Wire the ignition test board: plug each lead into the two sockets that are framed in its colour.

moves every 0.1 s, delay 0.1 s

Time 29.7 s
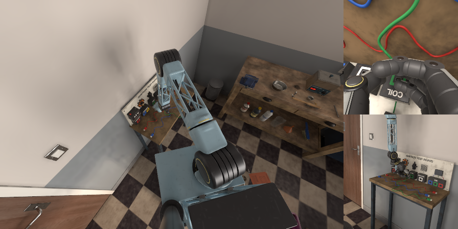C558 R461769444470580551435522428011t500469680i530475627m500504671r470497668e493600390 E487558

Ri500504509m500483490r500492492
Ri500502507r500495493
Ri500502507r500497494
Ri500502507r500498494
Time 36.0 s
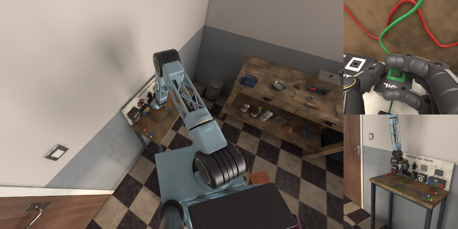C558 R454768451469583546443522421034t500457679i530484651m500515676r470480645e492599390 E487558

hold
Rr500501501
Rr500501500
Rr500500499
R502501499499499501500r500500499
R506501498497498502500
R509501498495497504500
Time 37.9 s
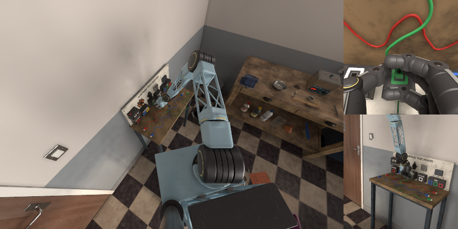C558 R460768451451583528450500413020t500469676i530484651m500513678r470481645e537608402 E487558

hold
Rt500518500m500496498
R501499500m500493498
Rt500516500m500490496
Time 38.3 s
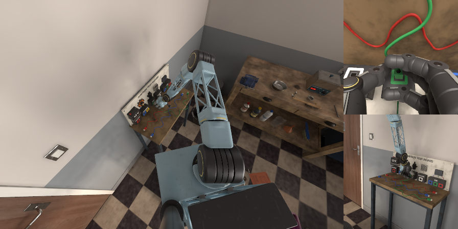C558 R460768451452583528450500413018t500471676i530484651m500512678r470481645e537608402 E487558

Rt500510499m500489496
Rt500513498m500488496
Rt500516496
Rt500520494m500487495
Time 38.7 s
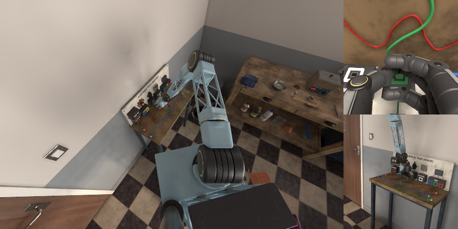C558 R460768451452583528450500413003t500483677i530484651m500509677r470481645e537608402 E487558

Rt500521492m500485493
Rt500521490m500483492
Rt500520488m500481491
hold
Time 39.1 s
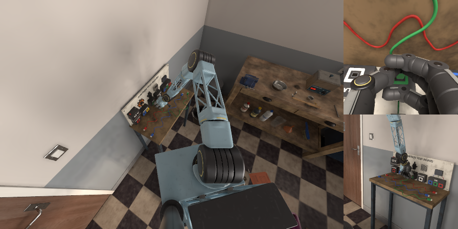C558 R460768451452583528450500413001t500488678i530484651m500512678r470481645e537608402 E487558

hold
R498500500
R497500501
R495500502
R493500503
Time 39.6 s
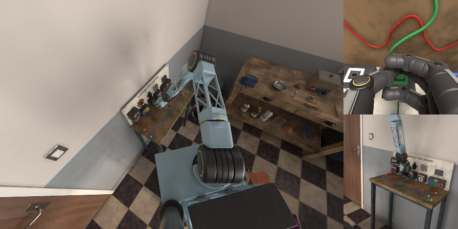C558 R460768451452583528450500413001t500487676i530484651m500512678r470481645e537608402 E487558

R491499504
R490499504t500499500m500495499
R488499505m500492498
R487499506501500501500m500489497
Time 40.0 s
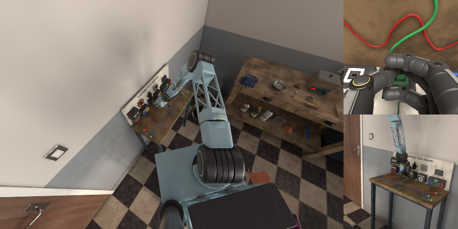C558 R459768451452583527450500413001t500487676i530484651m500512677r470481645e536608402 E487558

R486499507t500501499m500487496
R484499508t500504498m500486495
R486500508t500506498m500485495
R484499509
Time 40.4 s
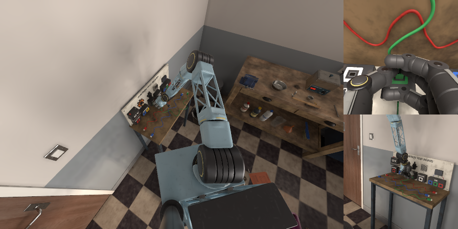C558 R458768452452584527450500413002t500484676i530484651m500510677r470481645e535608402 E487558

R483499510
R481499512
R479499513
R499501501501500500500t500504500m500498499
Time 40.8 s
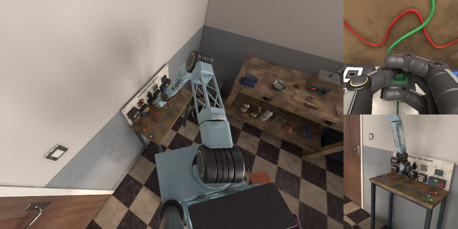C558 R457768452453584527450499414002t500484676i530484651m500510677r470481645e534609402 E487558

R499500501501500501500t500507499m500497498
Rt500510499m500496497
Rt500512498m500494496
R496501502t500513497m500491496
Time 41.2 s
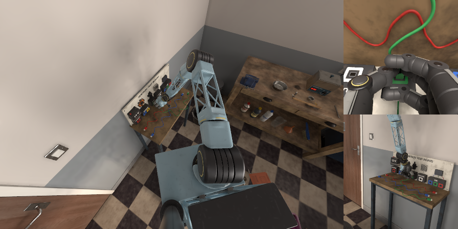C558 R459768451453584528449500414002t500485677i530484651m500511677r470481645e535607402 E487558

R496501501t500513495m500487495
R496500500501499501500t500488499m500492496
Rt500487497m500493495
Rt500489496m500495496
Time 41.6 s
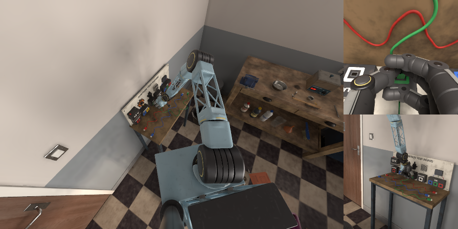C558 R459768452452583528449500414002t500487677i530484651m500513677r470481645e535608402 E487558

Rt500488495m500500498
Rt500485499m500505501
Rt500492503m500509504
Rt500498504m500509504
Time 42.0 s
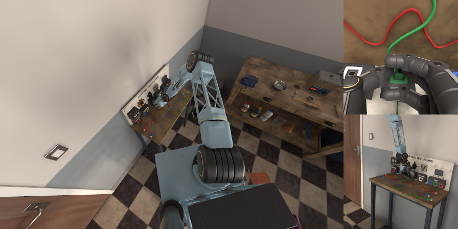C558 R458768451452583528450500413015t500473672i530484651m500511675r470481645e535608402 E487558

Rm500506504
Rt500503502m500501502
Rm500497500
Rt500501500m500495499
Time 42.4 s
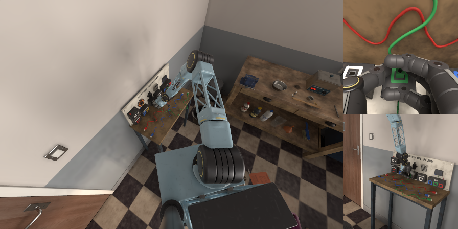C558 R458768452452583528450500413026t500470676i530484651m500520679r470481645e535608402 E487558

hold
hold
R502497499m500496498
R505493497m500494497
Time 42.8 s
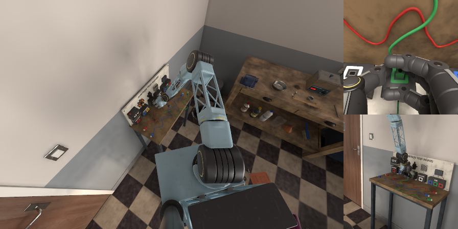C558 R458768452452583528450500413022t500471676i530484651m500516679r470481645e535608402 E487558

R512487493503500499500m500493497
R518484488506498498500m500496498
R523481480510495498500m500501501
R526482472512491497500m500504502e477468491
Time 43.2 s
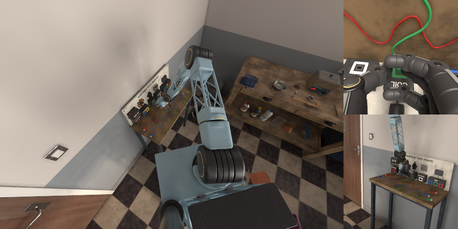C558 R464763448452582532452506413016t500471676i530484651m500510676r470481645e532600400 E487558

R522486464513485497500e482475492
R514491457512479497500e491485495
R502498451508474499500
R494500448504471500500
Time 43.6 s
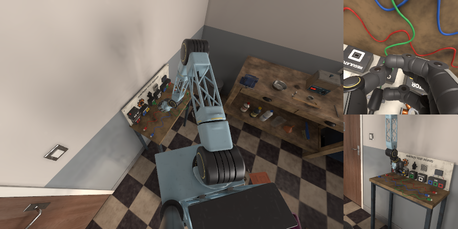C558 R471757433447578534473523406019t500471676i530484651m500514678r470481645e525590397 E487558

R489502445501470500500
R487501445501469500500
R487502445501469500500e503502501
R488502446501469500500e499503501
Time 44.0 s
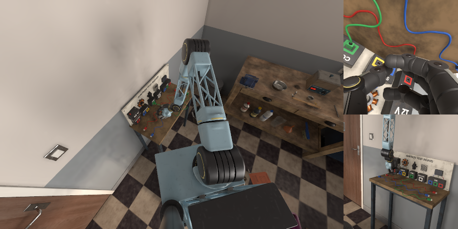C558 R467757411438577512513526404019t500471676i530484651m500514678r470481645e526590397 E487558

R489502446501469500500
R488502447501469500500
R487504447501472500500
R487505449501476500500
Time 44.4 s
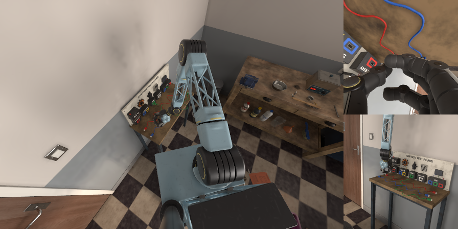C558 R463758388438577487551528419019t500471676i530484651m500514678r470481645e523590397 E487558

R490507454501482500500
R492507462501488500500
R494506474500493500500
R496504483500496500500
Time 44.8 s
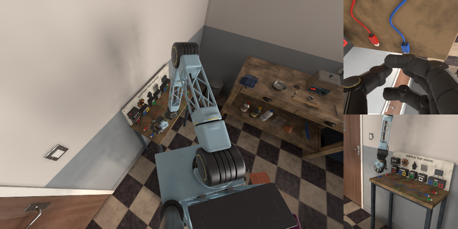C558 R459761371442578475568530433019t500471676i530484651m500514678r470481645e514593396 E487558

R498502492
hold
hold
hold
hold
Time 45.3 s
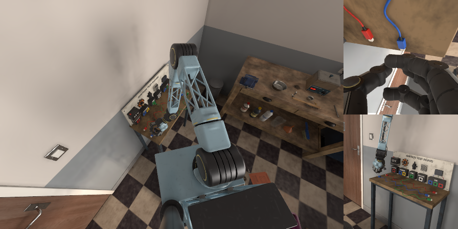C558 R458762368442578474570530435019t500471676i530484651m500514678r470481645e512594396 E487558

Rt500486500i500495492m500488495r500505508
Rt500475500i500492489m500485493r500509510
Rt500476500i500493490m500486493r500508510
Rt500484499i500495491m500491494r500507508
Rt500492499i500498492m500495495r500505507
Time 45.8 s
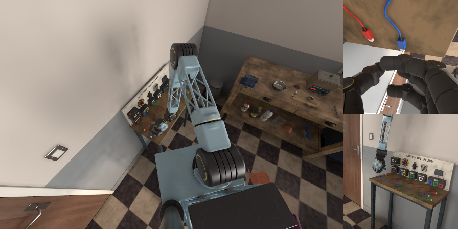C558 R458762368442578474570530435025t500453677i530477642m500501672r470487654e512594396 E487558

Ri500499493r500504506
Ri500499494r500504506
Ri500500494r500504506
Ri500500493r500504505
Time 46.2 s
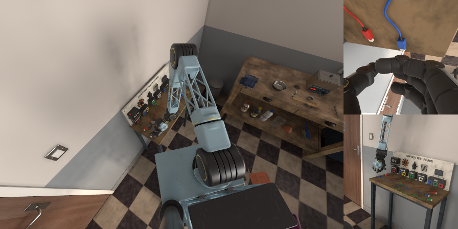C558 R458762368442578474570530435027t500445676i530475633m500496667r470493662e512594396 E487558

Ri500500494r500504505
hold
hold
R500505500
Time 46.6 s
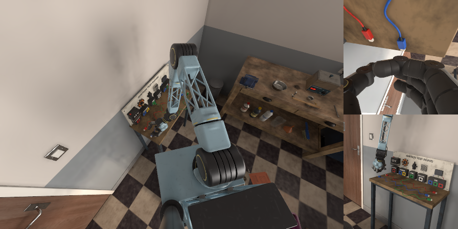C558 R458762368442578474570530435027t500445676i530475626m500496667r470498668e512594396 E487558

R500512500
R501522501
R501529500500499501500
R500531500e503533506
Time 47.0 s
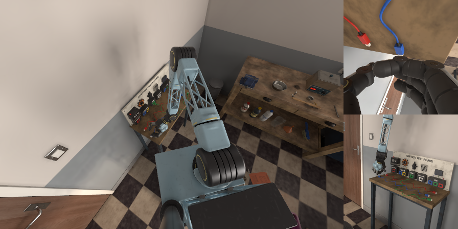C558 R458768368443577474570530435027t500445676i530475626m500496667r470498669e512599397 E487558

R500528500
R500521500
R500515500
R500509500
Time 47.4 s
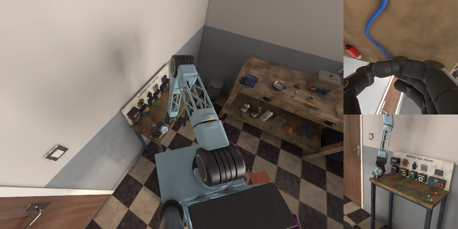C558 R458778368442577473570530435027t500445676i530475626m500496667r470498669e512610398 E487558

R500505500
R500502500
hold
hold
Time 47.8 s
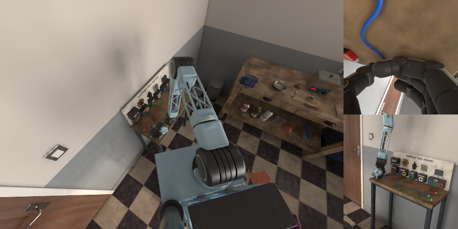C558 R458780368442577473570530435027t500445676i530475626m500496667r470498669e512613399 E487558

hold
Rt500524500
Rt500523501
Rt500522501
Rt500521500
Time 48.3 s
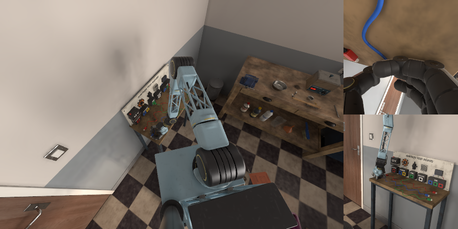C558 R458780368442577473570530435013t500460677i530475626m500497667r470498669e512613399 E487558

Rt500522499m500497499
Rt500523497m500494498
Rt500521497m500489496
Rm500487494
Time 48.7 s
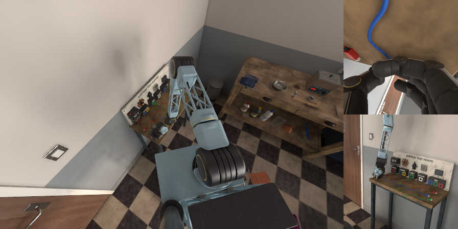C558 R458779368442577474570531435011t500467679i530475626m500502670r470498669e512612399 E487558

R501504499m500486493
Rm500485491
hold
hold
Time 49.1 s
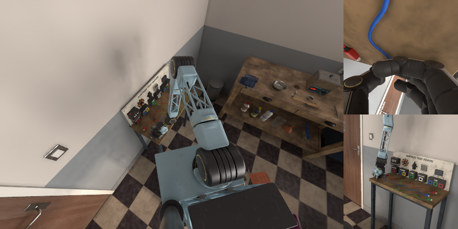C558 R458779368442577474570531435011t500467680i530475626m500502670r470498669e512612399 E487558

R501501499
R501498499500501499500
R501490499500502499500
R500482501499504500500
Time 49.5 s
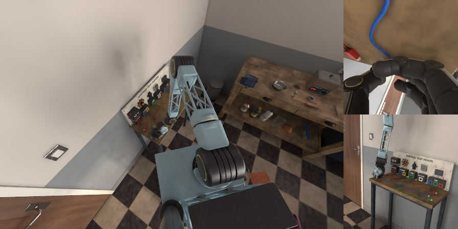C558 R458779368442577474569530435011t500469680i530475626m500503671r470498669e512611399 E487558

R499476505499509500500
R499477510499515500500
R498482516499521500500
R497487521498525500500
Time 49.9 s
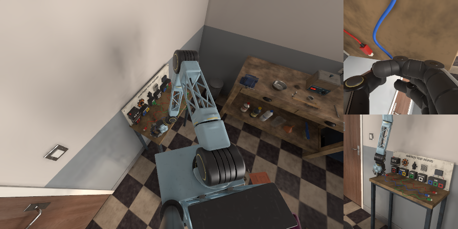C558 R458770371439577483558529424011t500470680i530475626m500504671r470498669e516604399 E487558

R496491524498527500500
R496493526499528499500
R496494526499528499500
R496495526499529500500e488496497
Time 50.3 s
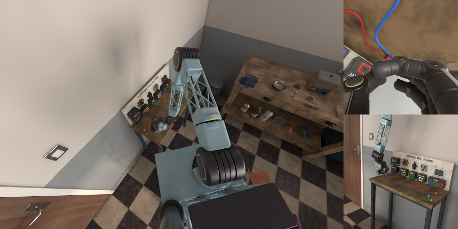C558 R456766381437577504526527407011t500470680i530475626m500504671r470498669e516600398 E487558

R496495526499529500500
R496495526499529500500
R494494526499529499500
R493494526499529499500e477493492
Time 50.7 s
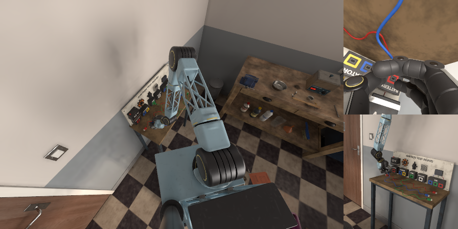C558 R454764393443578527488524404011t500470680i530475626m500504671r470498669e511598396 E487558

R492495526499528499500e475493491
R491498525499526500500e472497490
R486503523499523500500e470501490
R482508520499520499500e470507490
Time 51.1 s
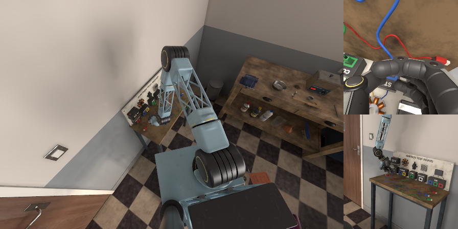C558 R451763403457579544453522415011t500470680i530475626m500504671r470498669e502596393 E487558

R479511516500516499500
R479512512500511499500
R484510508500508500500
R490507505500505500500
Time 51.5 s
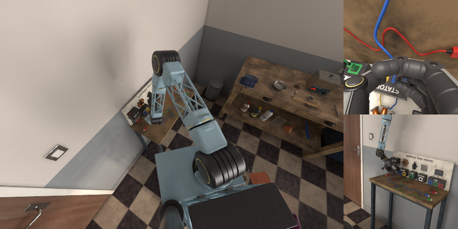C558 R444767410468580551437522426011t500470680i530475626m500504671r470498669e491599390 E487558

R495503502
R498500501
hold
hold
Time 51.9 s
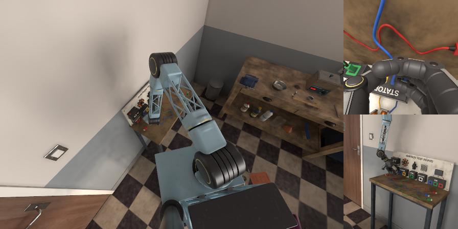C558 R442768411469580552434522428011t500470680i530475626m500504671r470498669e488601388 E487558

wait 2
R501500500i500505511m500486492r500488491
Rm500484491
Ri500505510m500483490r500489491
Ri500503508m500483490r500494493
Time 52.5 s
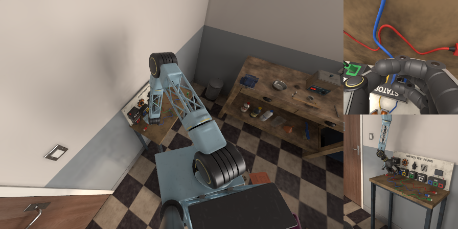C558 R442768411469580552435522428011t500470680i530478634m500504671r470490663e488601388 E487558

Ri500502507r500496494
Ri500502507r500497494
Ri500502507r500498494
hold
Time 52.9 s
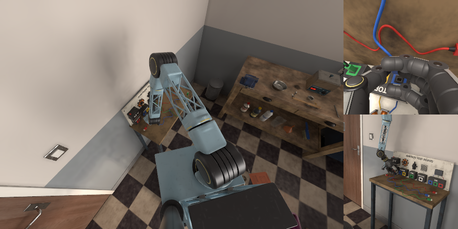C558 R442768411469580552435522428011t500470680i530481642m500504671r470483655e488601388 E487558

hold
R498500502500499500500
R496499504499498499500
R494499507499496499500
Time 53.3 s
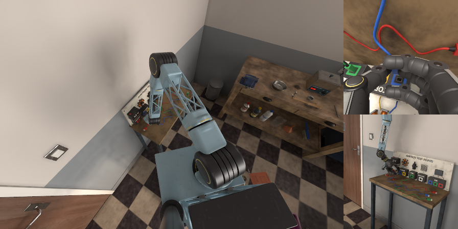C558 R442768411469580552435522427011t500470680i530482647m500504671r470482650e488601388 E487558

R492498509498494499500
R491499509498494499500e503498501
R491498509499496499500e501498500
R493500505
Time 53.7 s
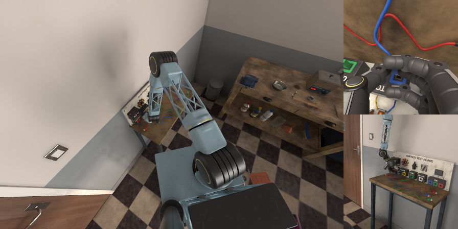C558 R439768414467581548440521423011t500470680i530482647m500504671r470482650e488599388 E487558

R496500503
R498500501
hold
hold
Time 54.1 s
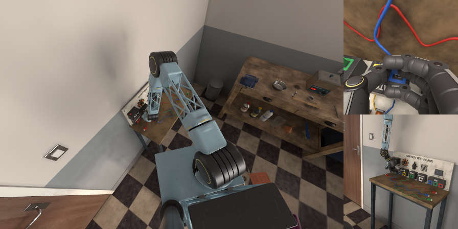C558 R437768416467582547442521422011t500470680i530482647m500504671r470482650e487599388 E487558

hold
R500499500500499500500
hold
R499499500
R498500500
